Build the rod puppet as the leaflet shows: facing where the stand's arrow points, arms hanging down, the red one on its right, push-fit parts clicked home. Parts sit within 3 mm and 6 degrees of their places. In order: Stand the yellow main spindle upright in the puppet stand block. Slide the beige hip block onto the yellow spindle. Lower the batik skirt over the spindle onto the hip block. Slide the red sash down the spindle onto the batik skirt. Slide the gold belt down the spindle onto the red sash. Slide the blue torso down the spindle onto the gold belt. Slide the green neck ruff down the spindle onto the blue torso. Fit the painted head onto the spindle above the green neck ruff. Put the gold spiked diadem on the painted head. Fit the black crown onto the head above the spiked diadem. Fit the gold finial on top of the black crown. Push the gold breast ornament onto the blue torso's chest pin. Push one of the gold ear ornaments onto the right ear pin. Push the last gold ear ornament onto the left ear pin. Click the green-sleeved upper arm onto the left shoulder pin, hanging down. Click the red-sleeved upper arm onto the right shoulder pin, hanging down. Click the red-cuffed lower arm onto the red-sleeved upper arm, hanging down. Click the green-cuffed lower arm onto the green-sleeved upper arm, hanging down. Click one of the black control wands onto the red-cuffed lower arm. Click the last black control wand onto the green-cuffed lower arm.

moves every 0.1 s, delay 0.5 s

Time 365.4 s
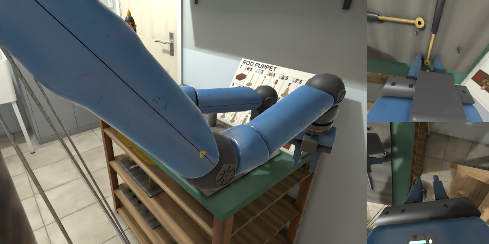C526 R582601386509598515586500448029e510559336 L563626427500600500578500562032e484558416

hold
L500490500
L499481500
L498475500498501499500
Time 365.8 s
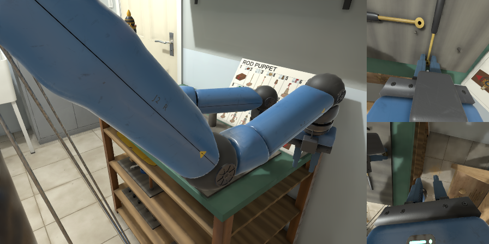C526 R582601386509598515586500448029e510559336 L563626427500600500578500562015e484558416

L497473502496502497500
L494471503494503496500
L493472504492504495500
L494477504493504495500
L495484502495503497500
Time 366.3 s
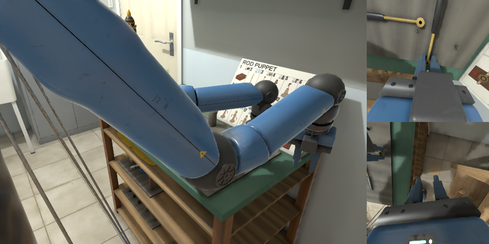C526 R582601386509598515586500448029e510559336 L563620427501600500578499562015e483559416

L498491501497501498500
hold
hold
hold
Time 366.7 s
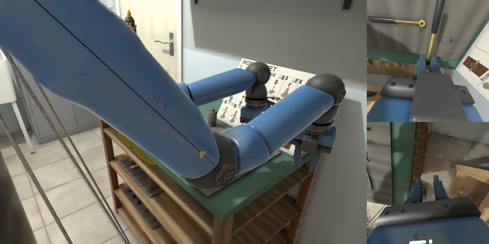C526 R582601386509598515586500448029e510559336 L561608428508599490581499558015e479562418

B499504500
B496513500
B494523501
B491532501
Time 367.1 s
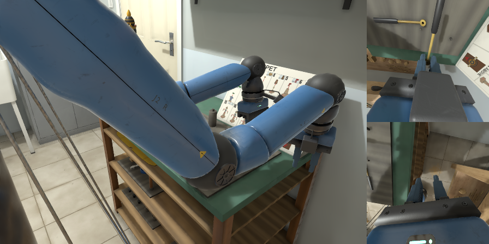C526 R582601386509598515586500448029e510559336 L560605429510599486582499557015e477563419

B489540501
B488545501
B487548501
B486550501
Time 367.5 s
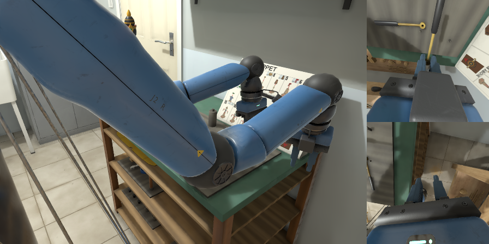C526 R580601388509598516586501448029e509559338 L558605431510599487582499557015e476562421

B487550501
B487548501
B488544501
B489539501
